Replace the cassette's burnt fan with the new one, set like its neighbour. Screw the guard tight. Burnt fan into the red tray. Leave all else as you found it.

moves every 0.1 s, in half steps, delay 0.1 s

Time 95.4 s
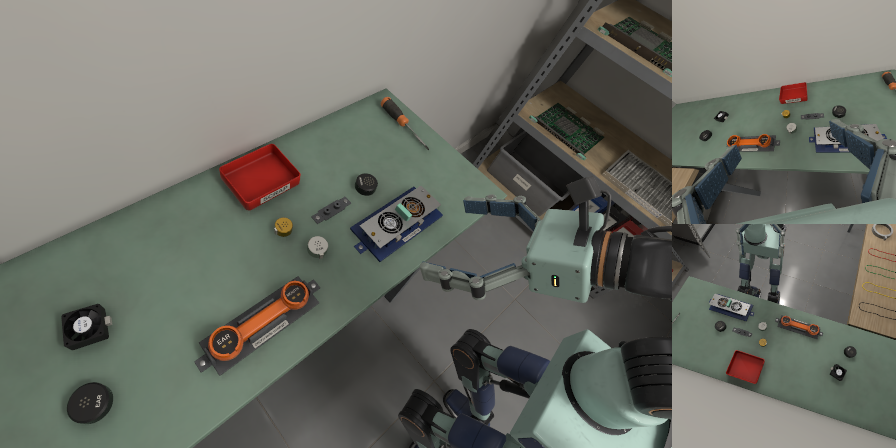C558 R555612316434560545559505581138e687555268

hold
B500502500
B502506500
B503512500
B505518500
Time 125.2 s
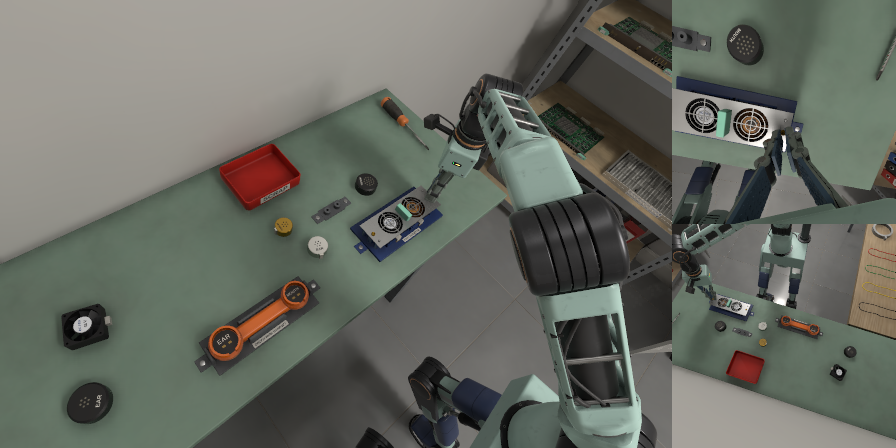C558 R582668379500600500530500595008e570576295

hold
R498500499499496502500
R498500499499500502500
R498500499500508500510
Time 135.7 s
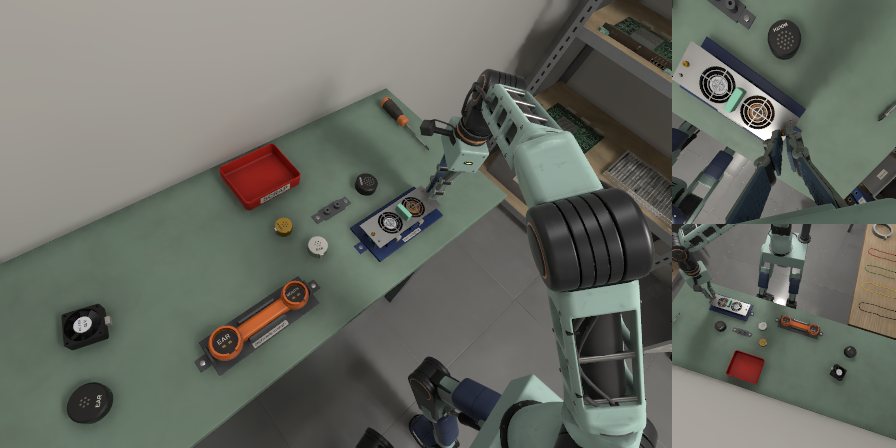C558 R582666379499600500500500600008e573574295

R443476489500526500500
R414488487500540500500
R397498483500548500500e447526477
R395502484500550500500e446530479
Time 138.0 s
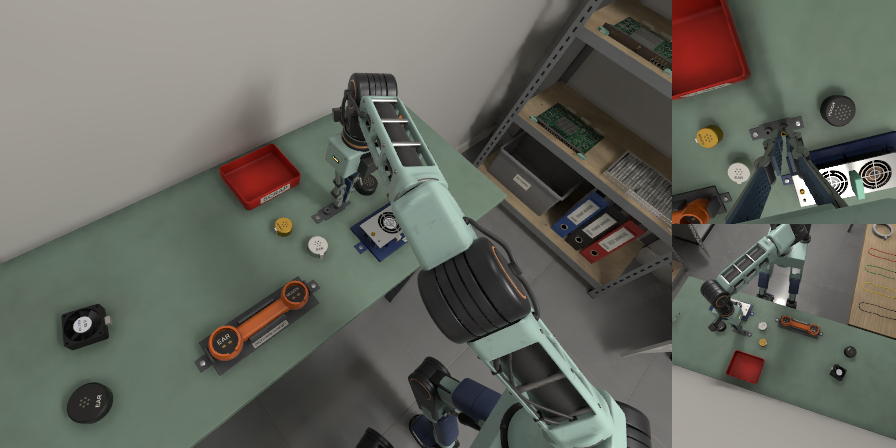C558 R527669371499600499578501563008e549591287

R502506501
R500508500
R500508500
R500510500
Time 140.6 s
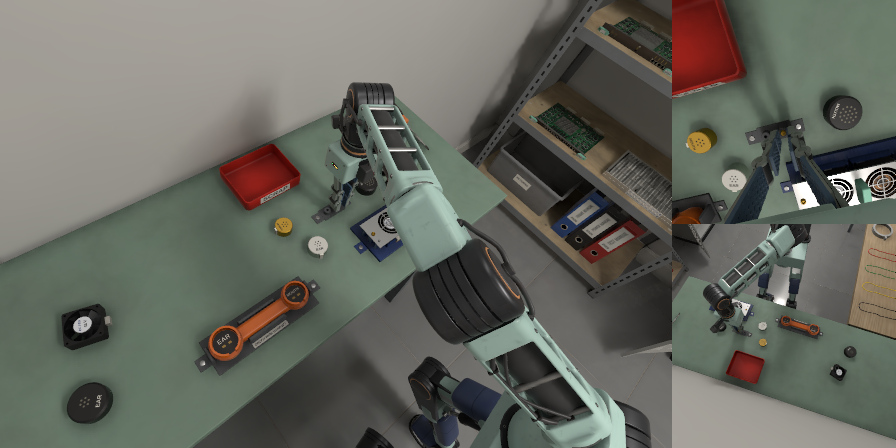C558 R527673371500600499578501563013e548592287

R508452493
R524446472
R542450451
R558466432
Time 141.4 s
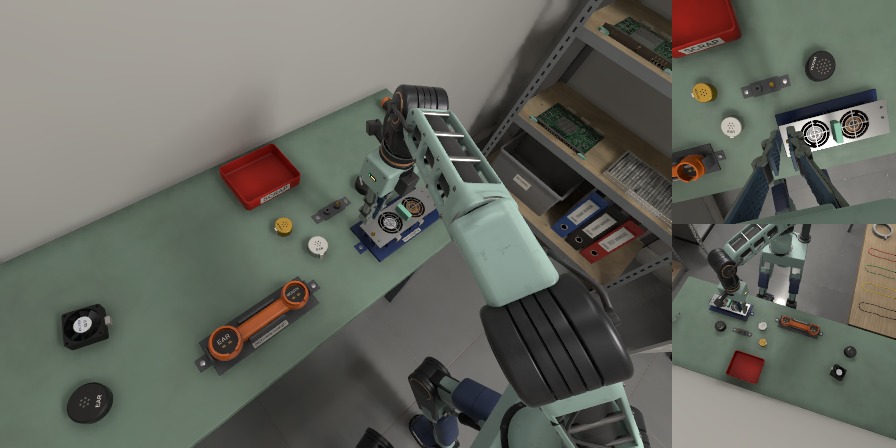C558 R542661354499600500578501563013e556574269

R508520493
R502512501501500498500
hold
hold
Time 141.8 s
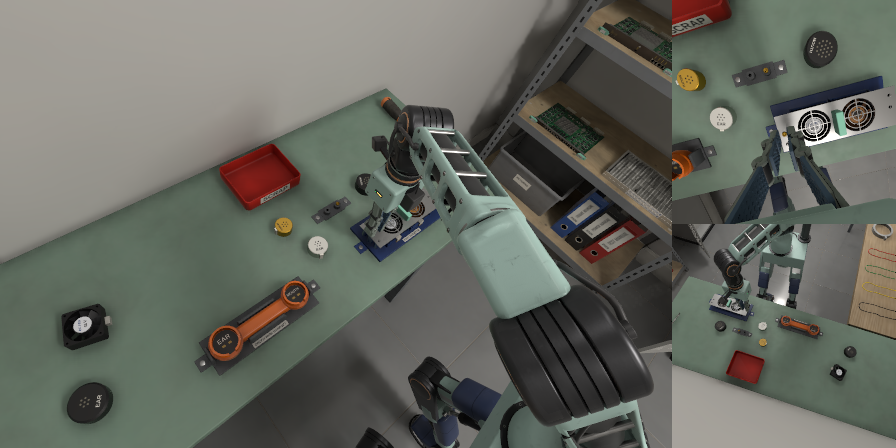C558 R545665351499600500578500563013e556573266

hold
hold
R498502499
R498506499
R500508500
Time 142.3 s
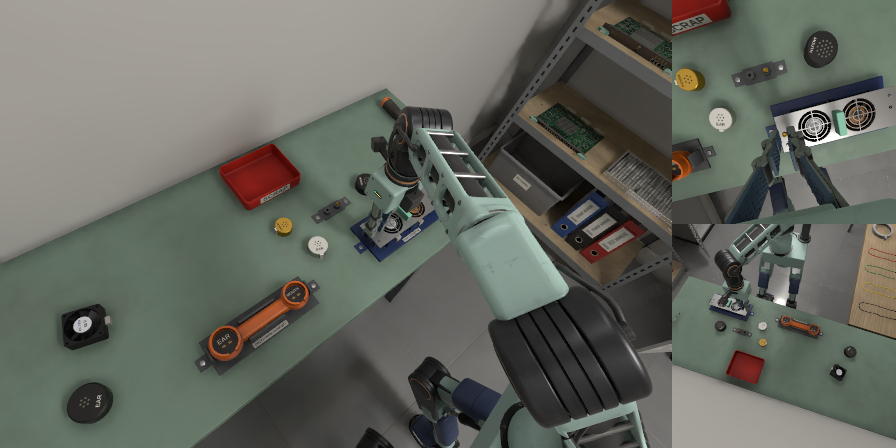C558 R545666351500600500578500563013e556574266

R500510500501500498500
R500510500
R500510500
R500508500
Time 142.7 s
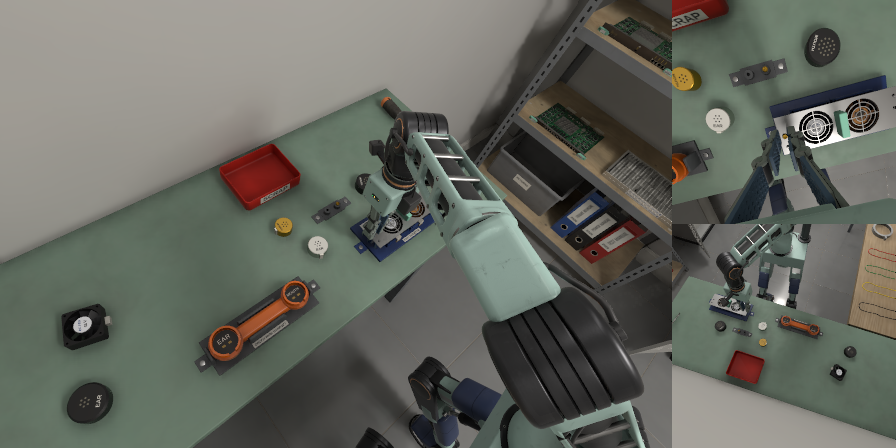C558 R545668351501600501578499563013e555574266

R500508500
R500500500
hold
hold
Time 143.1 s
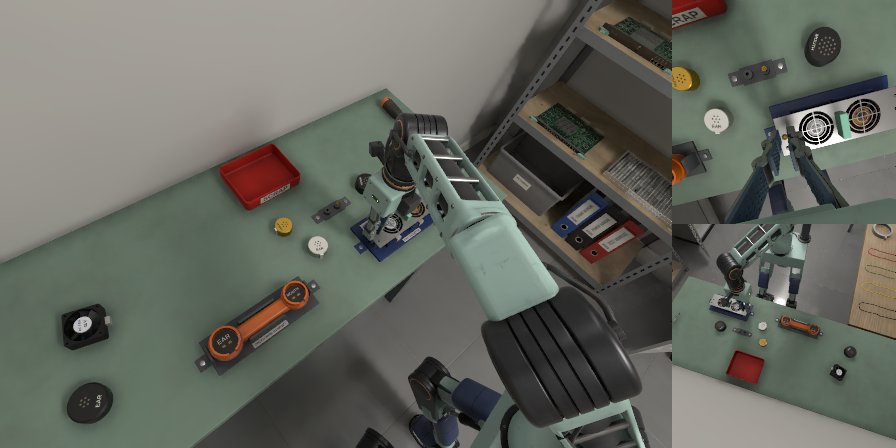C558 R545668351501600500578499563013e555575266

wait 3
R502500501499550502500
R504500502499600502500
R504502502500616500500
R502502501500610500487
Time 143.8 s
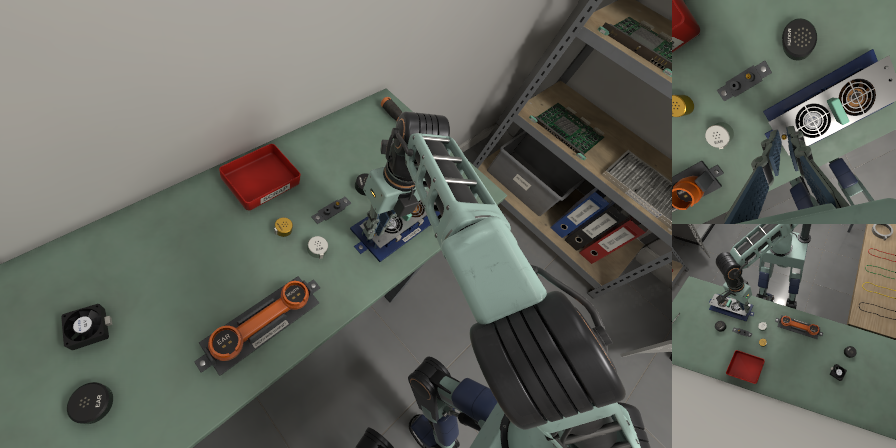C558 R545668351500600500595500532013e552577266

R502504501500570500500
R500506500500526500500
R500514500
R500522500
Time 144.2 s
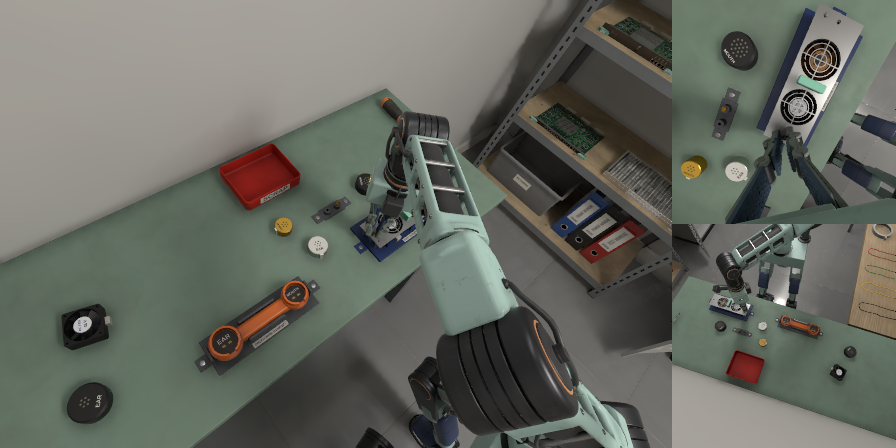C558 R546668351500600501598500479008e547582265

R500532500498498499500
R498540499498490499500
R498542499499448497500
R496542498499404497500e516486509
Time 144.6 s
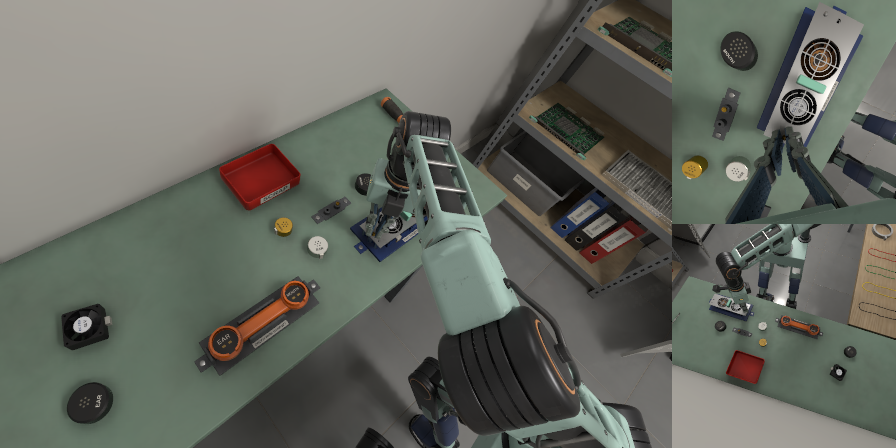C558 R546668351500600500598500480008e548582265

R496542498499382497500e524480511
R496542498501378498500e525476512
R496542498500376500500e529474513
R496542498500376500500
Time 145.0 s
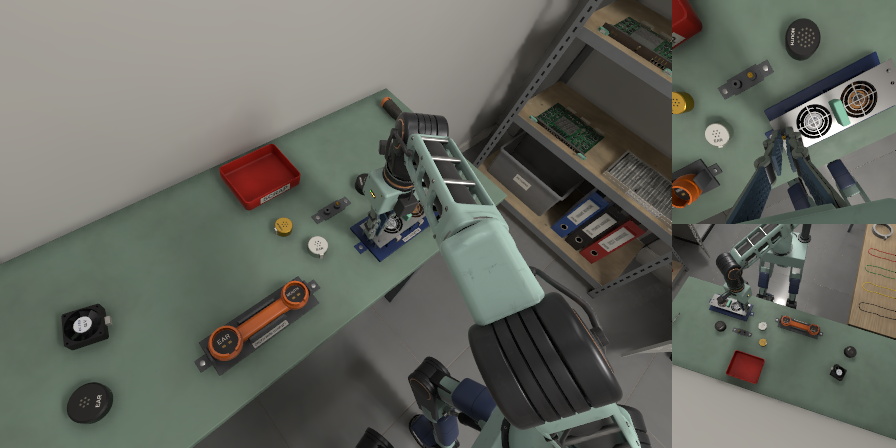C558 R545668351500600500584500554008e553576267

R497542497501378498500
R497542497501386498500
R498542499500426500500
R498542499
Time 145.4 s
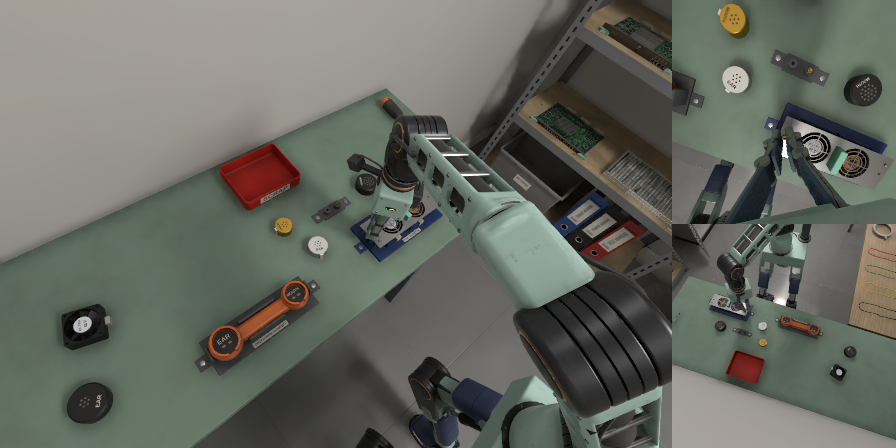C558 R545668350500600501513499599008e561570270

hold
hold
R498524499498496499510
R498508499498504499506
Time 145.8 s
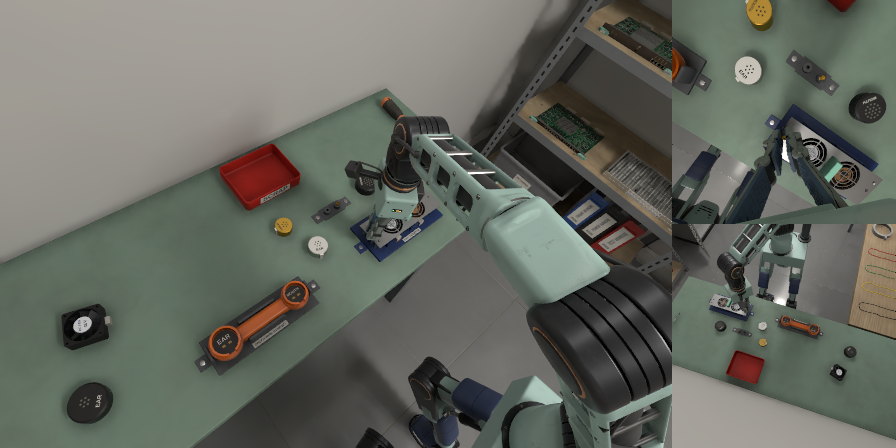C558 R545668350500600501501499600008e563569270

R499502502498546499500
R501502503500592500500
R500502504502614501500
R501502503502618501500
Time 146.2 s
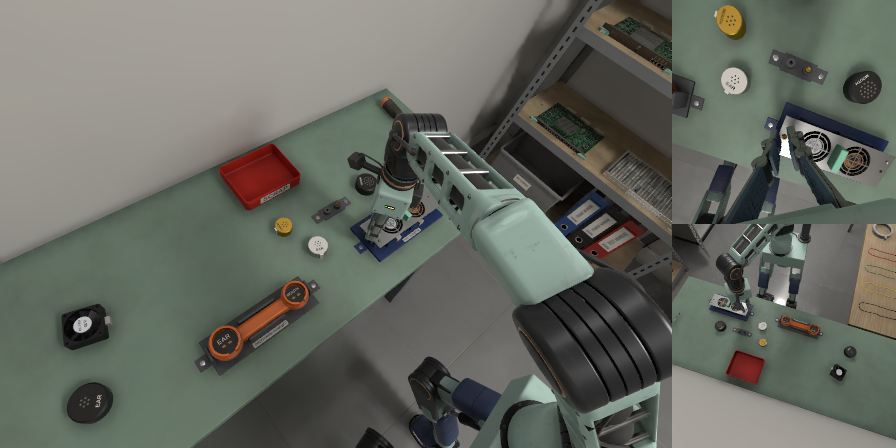C558 R545668350501600500535500594014e560571269

R503502503499618502500e458536487
R503502503499620502500
R504502502500618500500
R503502499500602500486
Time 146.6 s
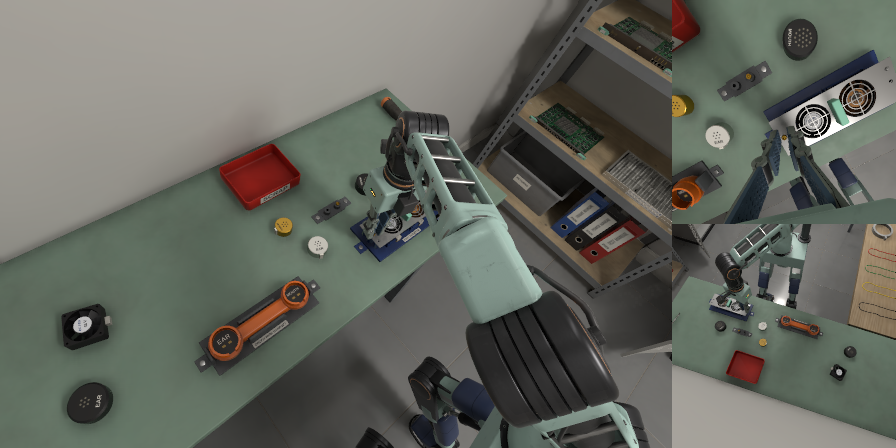C558 R545668351500600500595500532014e552578266

R500502500500520500500
R498502499500432500500
R496500498500388500500
R496500498500380500500
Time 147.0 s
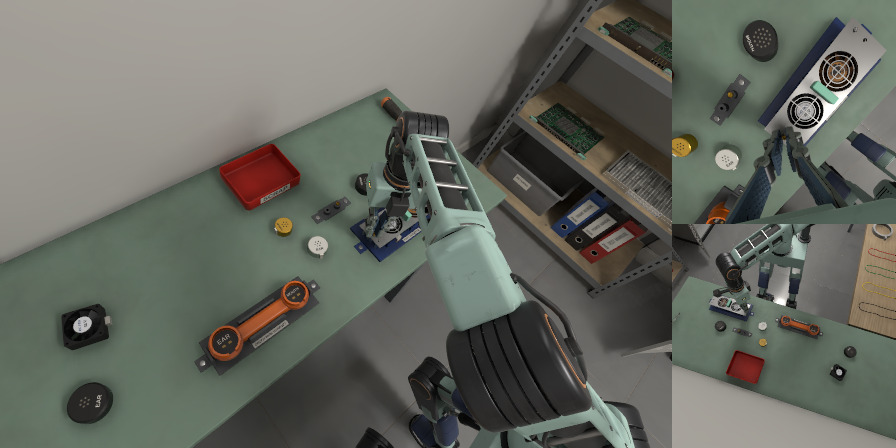C558 R545668351500600500599500514008e550579265

R496500498500382500500
R497500497500382500500
R497500497500380500500e534474511
R499500497500398500510
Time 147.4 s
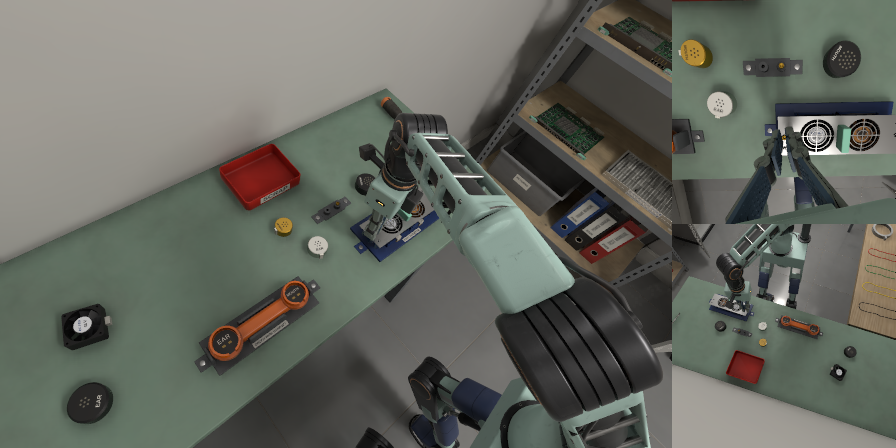C558 R545668351501600500550499586008e559572268

R500500500500480500506
R501500503499568502500
R499502502499610502500
R501502503499620502500
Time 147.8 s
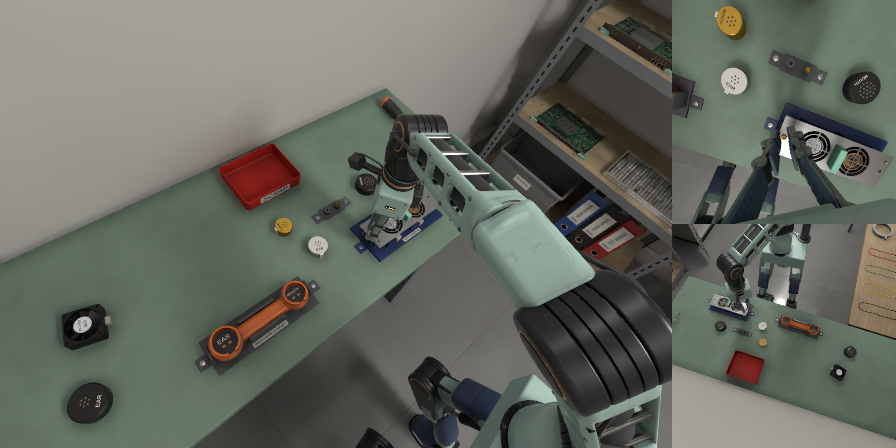C558 R545668350500600500534500594014e560571268

R503502503500618500500
R504502502500618500500
R504502502500620500500
R504502500499602502486e464538492
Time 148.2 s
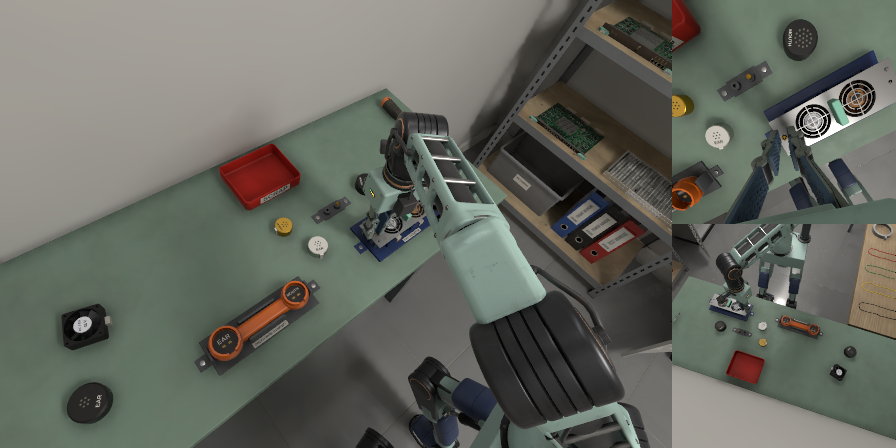C558 R545668351500600500595500532014e552577266

R500502500500520500500
R496500498500430500500
R496500498498388499500
R496500498498378499500
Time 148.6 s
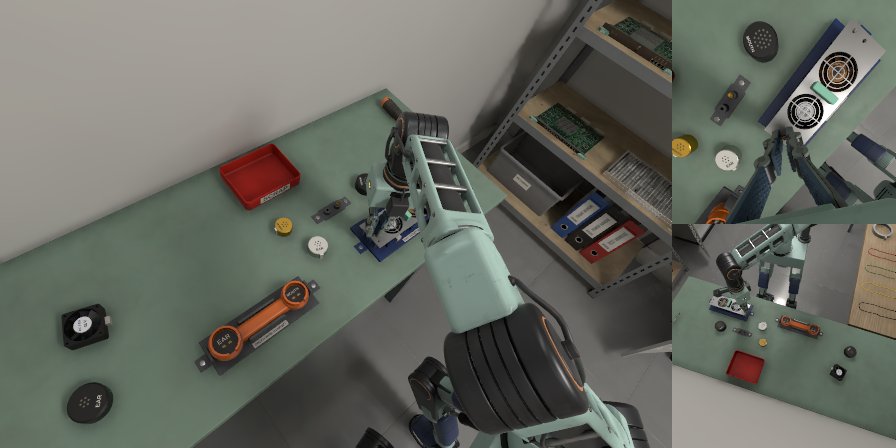C558 R545668351500600500599500514008e550580265

R497500497500378500500
R497500497500380500500
R500500496500382500500
R500500496500388500500
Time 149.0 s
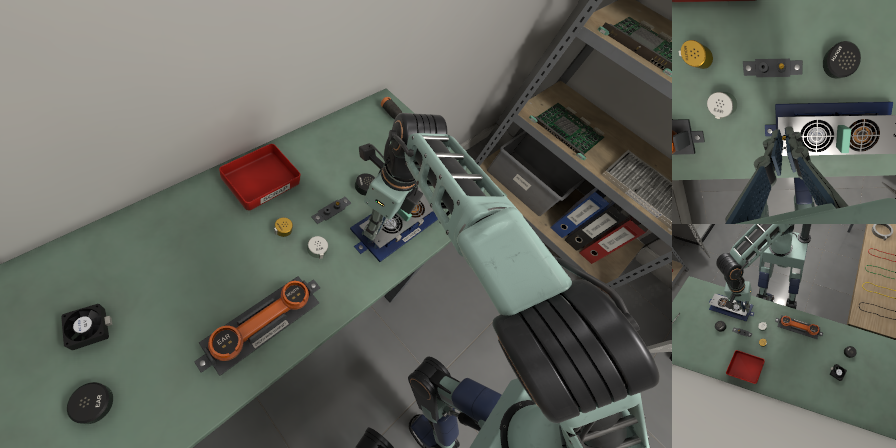C558 R544668351501600500550499586008e558572268

R501500498499430502500
R500500500497476501500
R500500500498496499500
hold
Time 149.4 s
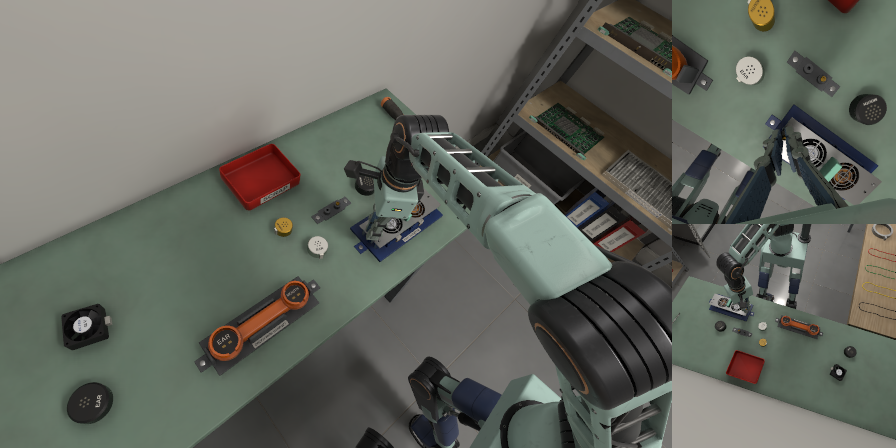C558 R544668350500600500499500600008e564568270

R500500500500508500510
R502500501500550500506
R501500503500594500500e465524486
R501502503500614500500
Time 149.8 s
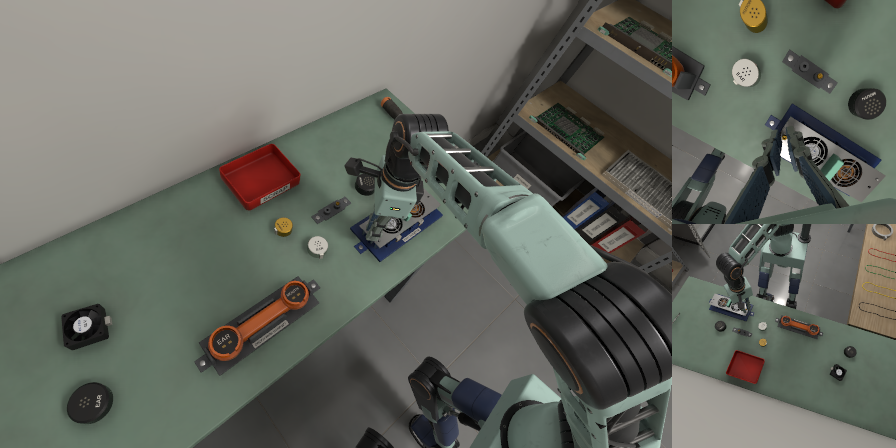C558 R545668350500600500515500599014e563569269

R500502504500620500500
R503502503500618500500
R504502502500620500500
R504502500500620500500
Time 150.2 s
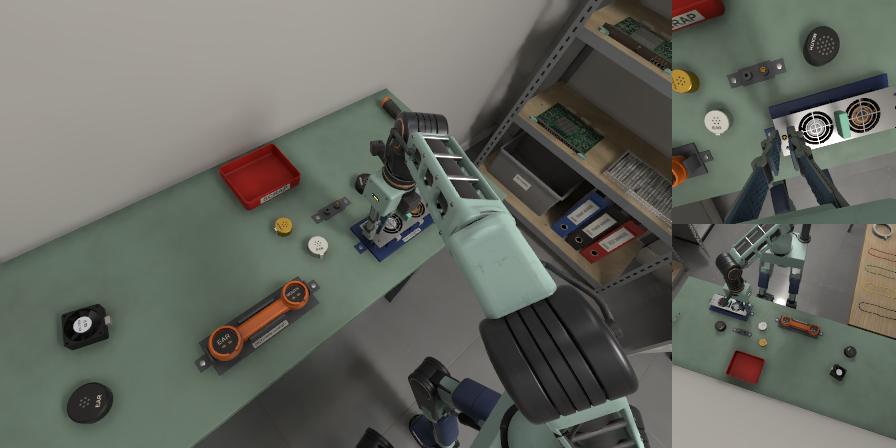C558 R545668351500600500585500553014e554576267

R503502499500604500486
R500502500500520500500
R498502499500430500500e517482506
R496500498500388500500
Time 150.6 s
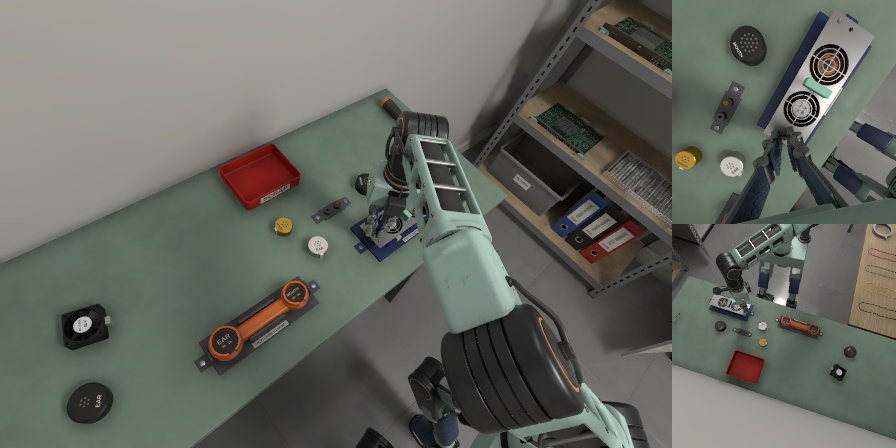C558 R545668351501600500600499496009e549581265

R496500498500382500500
R496500498500380500500
R497500497500382500500
R497500497500380500500
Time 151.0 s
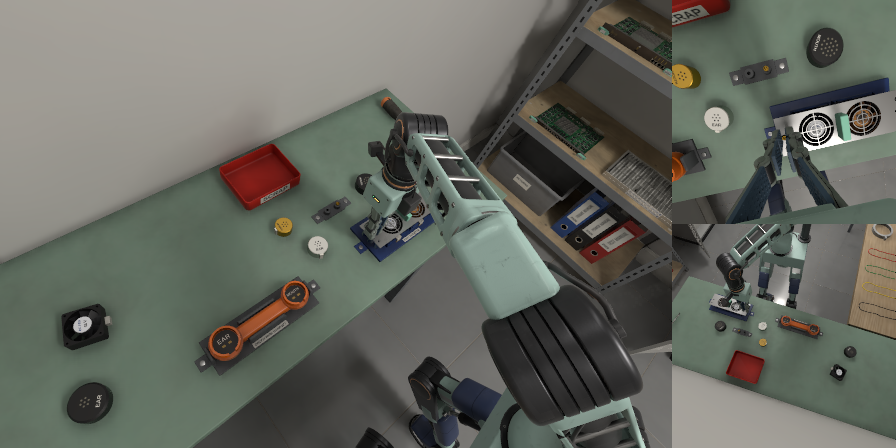C558 R545668351500600500568499573008e556574267

R499500497500398500510
R500500500500480500506
R501500503497570501500e473520492
R499502502499610502500
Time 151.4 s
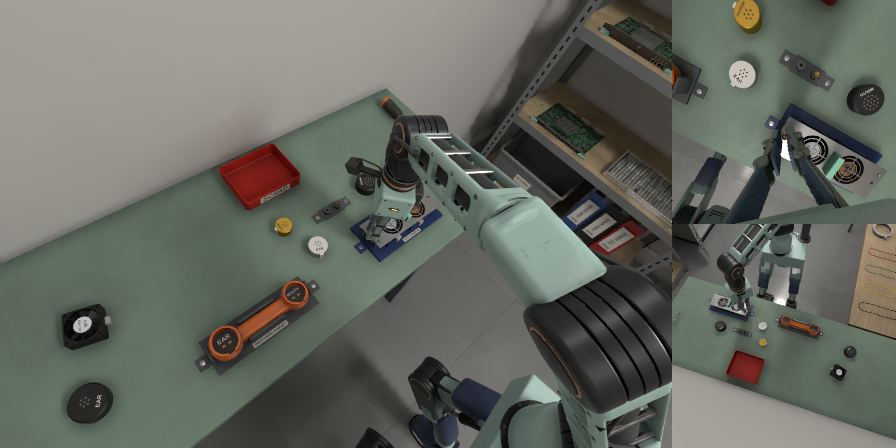C558 R545668350500600501516499599014e562569269

R500502504500620500500
R503500503500620500500
R504500502499618502500
R504500500499620502500
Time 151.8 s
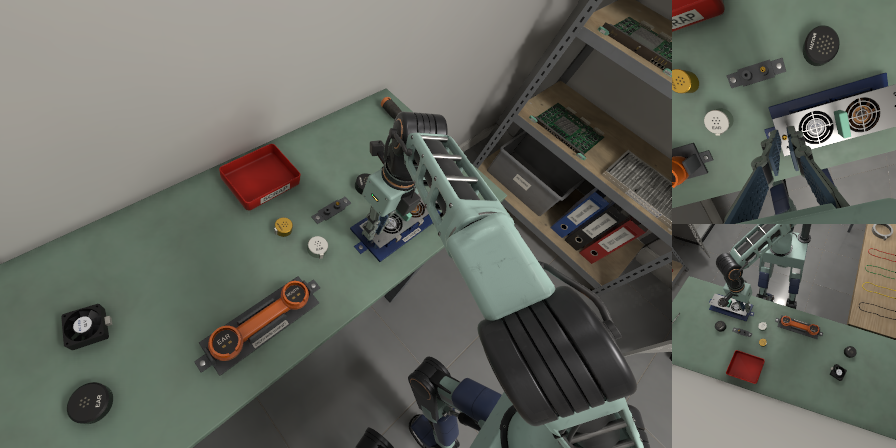C558 R545668351501600500585500552014e554576266

R504502502500602500486
R500502500501520498500
R498500499500430500500e516484503
R496500498500388500500
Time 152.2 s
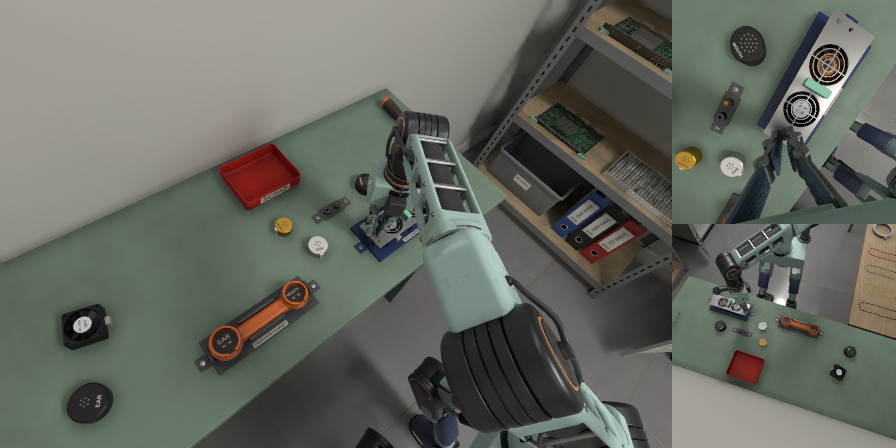C558 R545668351501600500600499496009e549581265

R496500498500380500500
R497500497500378500500
R497500497500380500500
R500500496498382499500
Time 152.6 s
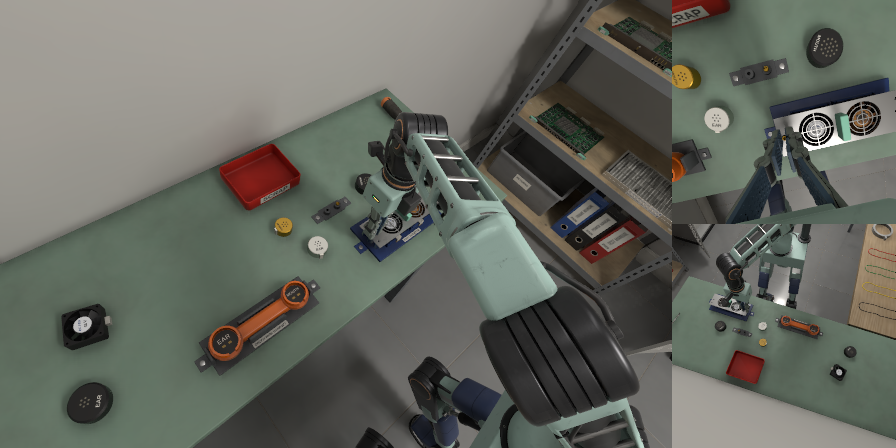C558 R545668351500600500568499573008e556574267

R500500496498398499510
R501500498500478500506
R501500503499568502500
R500500504499610502500
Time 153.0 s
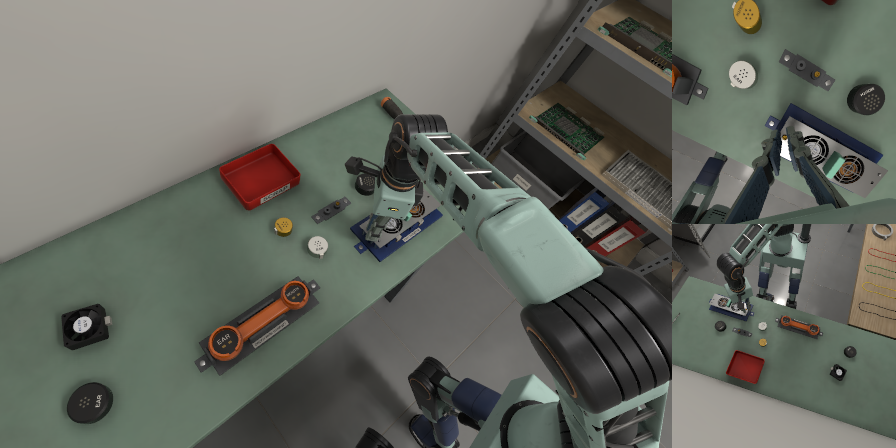C558 R545668350500600500517499599014e562569269

R502500505500620500500e456534486
R502502501500620500500
R502502501500620500500
R504500500499620502500
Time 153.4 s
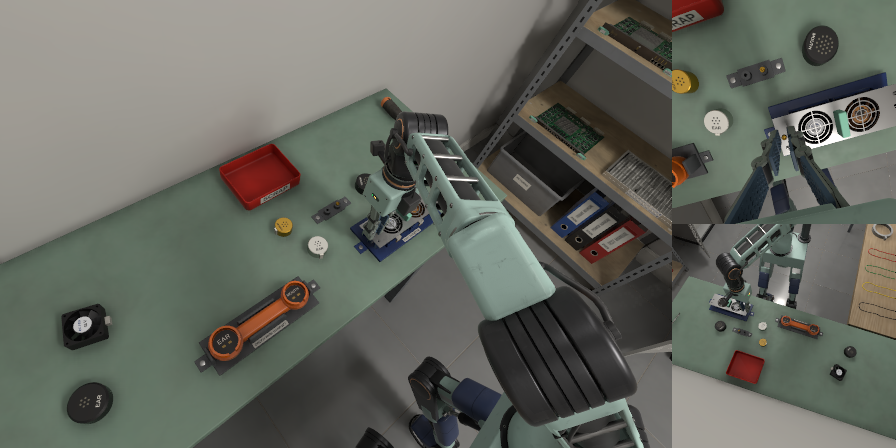C558 R545668351500600500585500552014e554576266

R504500502500602500486
R500502500500518500500
R496502500500430500500e515482505
R496500498500388500500
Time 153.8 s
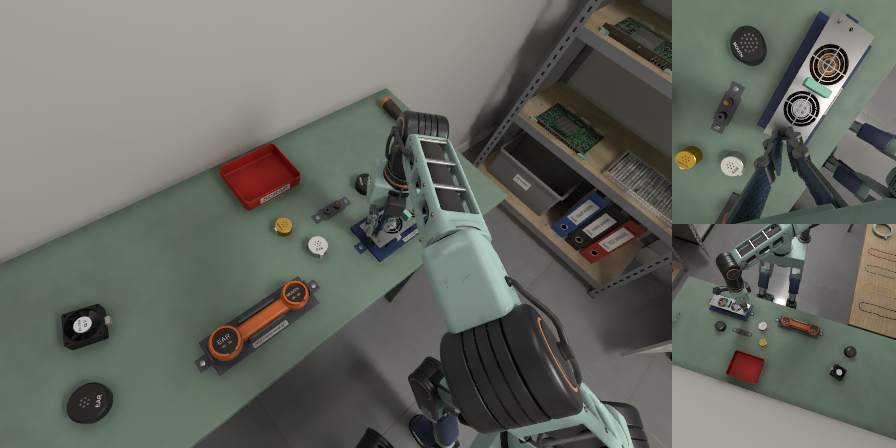C558 R545668351501600500600499496008e549581265

R496500498500380500500
R497500497500382500500
R497500497500380500500
R497500497498382499500
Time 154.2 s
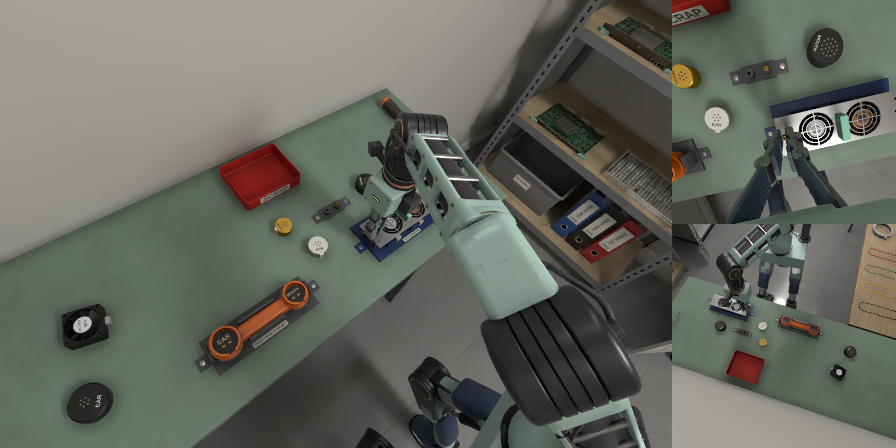C558 R545668351500600500568499573008e556574267

R499500497498390499500
R499500497499432502500
R500500500499474502500
hold
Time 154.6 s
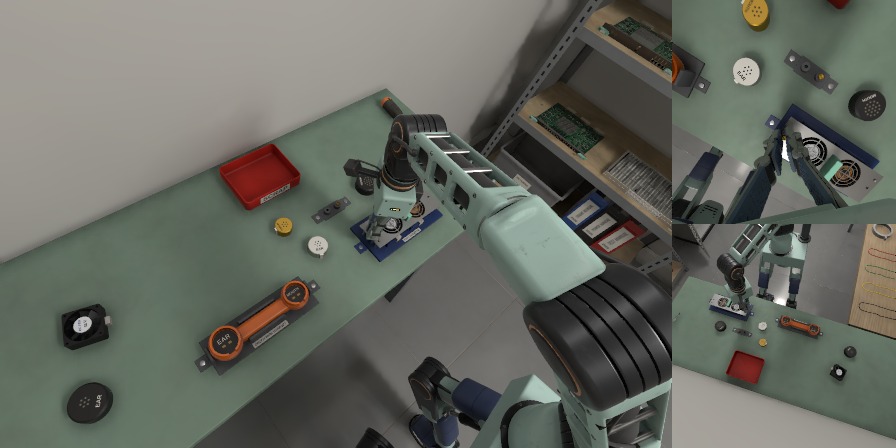C558 R544668350500600500501500600008e563568270

hold
R499500502500550500510
R501500503500600500506e463526485
R501502503500620500500
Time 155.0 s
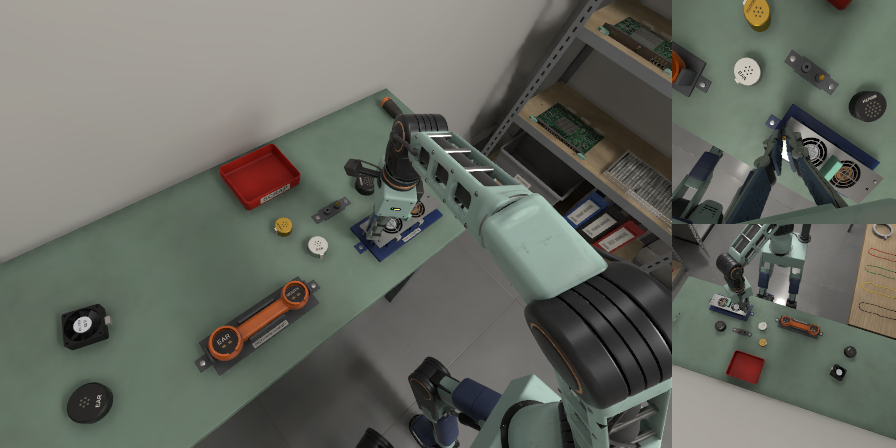C558 R544668350500600500513500599010e562569269

R503502503500618500500
R503500503500620500500
R502500501500618500500
R504500500500618500500
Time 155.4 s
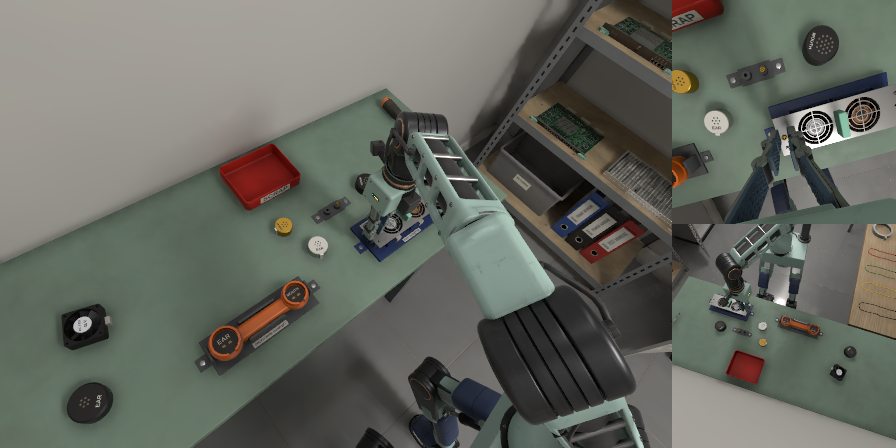C558 R545668351500600500585500552014e554576266

R504502500500602500486
R502502501500520500500e490510498
R497500501500430500500
R496500498500390500500
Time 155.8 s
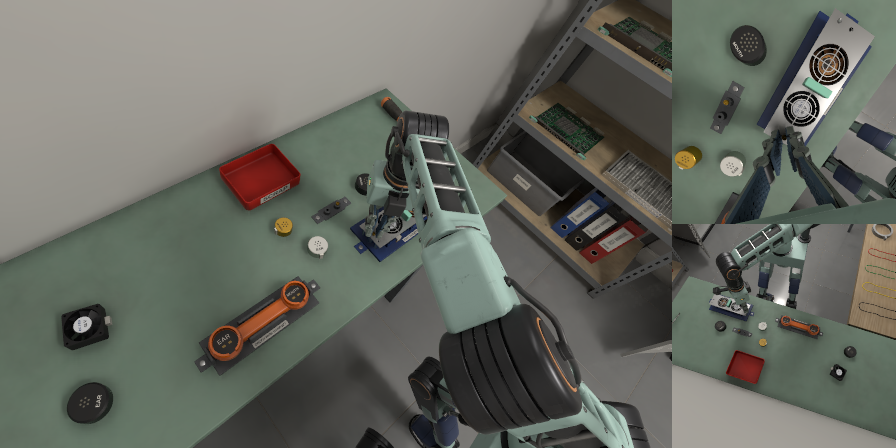C558 R545668351500600500600500496009e548581265

R496500498500380500500
R496500498500382500500
R497500497500380500500
R497500497500382500500
